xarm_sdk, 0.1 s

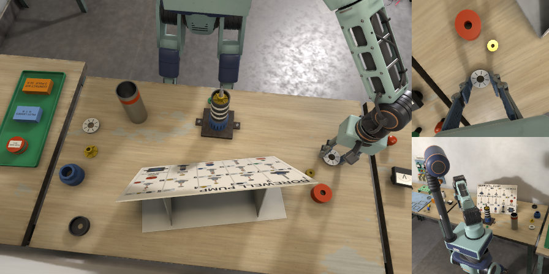R 489 457 25, 0 0 -100, -27 -96 1, 47. Base. Camera 799 93 784, -40 -3 -92, -10 99 1
arm.set_servo_cartesian([489.4, 457.0, 25.0, 179.7, 0.2, -15.7])
arm.set_gripper_position(291)
base.move(0.0, 0.0, 0.0)

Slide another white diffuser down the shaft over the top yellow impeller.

arm.set_servo_cartesian([488.7, 453.5, 37.0, 179.7, 0.2, -15.7])
arm.set_gripper_position(268)
base.move(-0.1, 0.0, 0.0)
